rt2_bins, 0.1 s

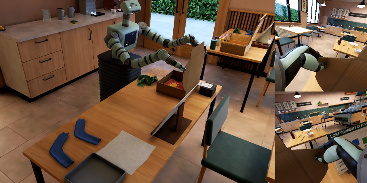R 767 -228 301, 56 60 -57, 73 -68 0, 2, tips 12 31 104, 17 43 104, 3 48 106. L 769 194 300, 55 -60 -58, -74 -67 0, 1, tips 12 -32 104, 18 -44 104, 3 -48 106. Base. Camera 1295 -1673 968, -47 73 -50, 83 56 2

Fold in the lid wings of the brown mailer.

0 125 129 128 128 128 118 255 128 128 128 128 128 129 128 128 128 126 127 128 128 128 138 255 128 128 128 128 128 128 128 129 127 128 128 128
